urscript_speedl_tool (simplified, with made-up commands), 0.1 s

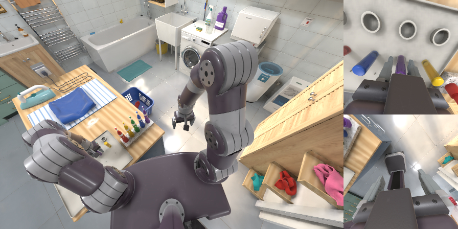R 65 618 328, 0 100 0, 98 0 21, 94. L -520 853 223, 1 100 -1, 66 0 75, 42. Base. Camera 889, 0 84 54, 100 0 0

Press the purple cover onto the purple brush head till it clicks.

right: speedl(in_tool([0.000, 0.000, 0.000, 0.00, 0.00, 0.00]), a=5)
right: rq_move(0)
left: speedl(in_tool([0.000, 0.000, 0.000, 0.00, 0.00, 0.00]), a=5)
left: rq_move(142)
set_base([0.000, 0.000, 0.00])
